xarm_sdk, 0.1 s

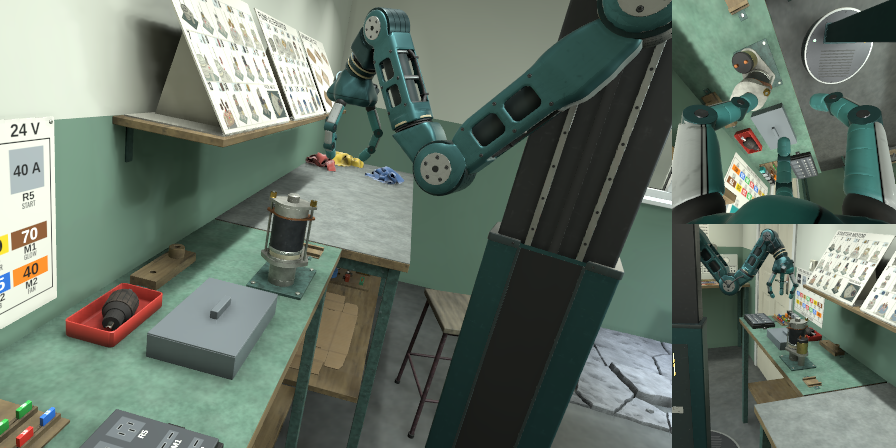R 4 -429 327, 0 0 -100, 52 85 0, 70, tips 0 -44 153, 37 21 152, -38 22 152. Base. Camera 821 -28 462, -86 -41 -31, -47 86 18
arm.set_servo_cartesian([4.3, -429.0, 326.5, -180.0, -0.2, 148.6])
arm.set_gripper_position(402)
arm.move_thumb(0.0, -43.5, 152.7)
arm.move_index(37.2, 21.4, 152.3)
arm.move_middle(-37.6, 21.7, 152.3)
base.move(0.0, 0.0, 0.0)

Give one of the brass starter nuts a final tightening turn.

finish()
